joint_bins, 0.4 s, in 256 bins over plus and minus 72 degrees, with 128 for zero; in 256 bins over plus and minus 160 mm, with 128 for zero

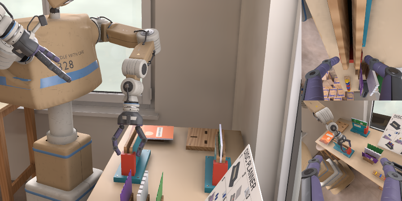R joints 44 123 -20 130 -31 50 -158, 287 -319 1265, 38 64 -66, 76 -63 -17, 126, tips 0 -74 146, 0 74 147. L joints 88 -8 -110 80 -51 -5 15, 365 -77 910, 10 -33 -94, 96 29 0, 55, tips 0 36 146, 0 -36 146. Torso joints 574. Base. Camera 954 -1121 1500, -41 86 -31, 90 43 0

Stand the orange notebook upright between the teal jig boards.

128 128 128 128 128 128 128 255 128 128 128 128 128 128 137 152 143 158 121 127 147 73 128 120 128 128 138 128 128 128 128 128
